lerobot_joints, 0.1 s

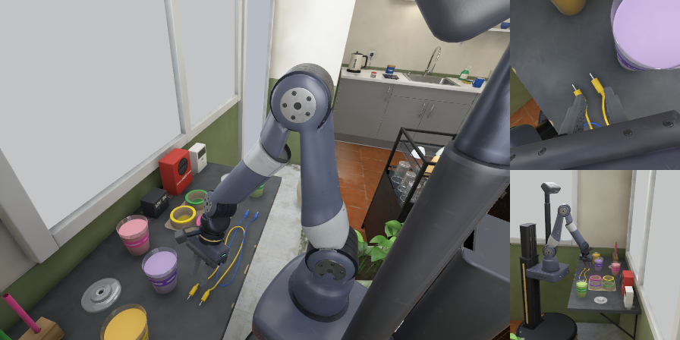R joints -21 25 121 44 34 -106, 320 202 55, 0 40 -91, 100 0 0, 30. Torso joints 503. Base. Camera -34 433 673, 51 -66 -55, -77 -64 5
{"j1.pos": -20.8, "j2.pos": 24.5, "j3.pos": 121.3, "j4.pos": 44.4, "j5.pos": 33.8, "j6.pos": -106.4, "grip.pos": 27, "t1.pos": 502.5, "forward.pos": 0.0, "left.pos": 0.0, "turn_left.pos": 0.0}

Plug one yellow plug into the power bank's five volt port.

{"j1.pos": -21.1, "j2.pos": 25.2, "j3.pos": 121.2, "j4.pos": 45.1, "j5.pos": 33.2, "j6.pos": -106.9, "grip.pos": 27, "t1.pos": 502.5, "forward.pos": -0.1, "left.pos": -0.2, "turn_left.pos": 0.0}
